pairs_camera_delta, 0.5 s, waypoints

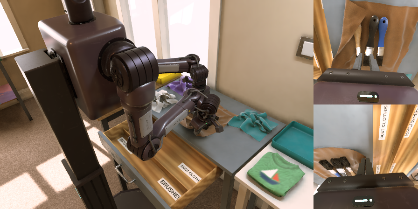R 189 127 1064, -11 61 78, -79 43 -45, 2. L 217 22 1177, 10 80 59, 79 -43 45, 21. Base. Camera 1613, -10 -80 -59

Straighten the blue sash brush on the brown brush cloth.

R: position x=+0 y=+0 z=+0 rotation rx=+0.0 ry=-0.1 rz=+0.0 grip=+2 | L: position x=+18 y=-3 z=+15 rotation rx=-0.1 ry=-1.5 rz=-1.1 grip=+9 | base forward=+0 left=+0 turn_left=+0.0
